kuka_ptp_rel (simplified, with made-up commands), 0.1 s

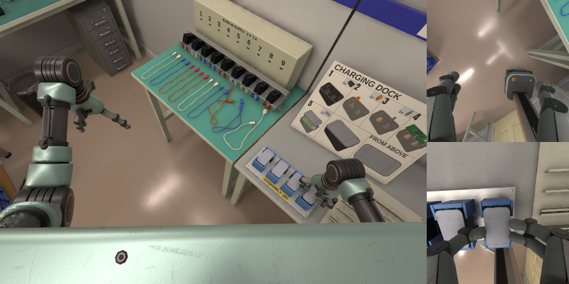R joints -19 27 102 24 -83 141, 311 -372 864, -2 -3 -100, -72 -70 3, 33, tips 0 -26 129, 12 24 131, -12 24 130. L joints 21 22 93 22 -114 91, 506 360 1050, 0 0 -100, 0 -100 0, 126, tips 0 75 145, 12 -74 147, -12 -74 147. Torso joints 902. Base. Camera 118 -1 1645, 47 -1 -88, -1 -100 0

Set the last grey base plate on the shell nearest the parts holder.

R: GRIP(31.4)
R: SET_thumb({thumb_x 0.0, thumb_y -1.0, thumb_z 0.6})
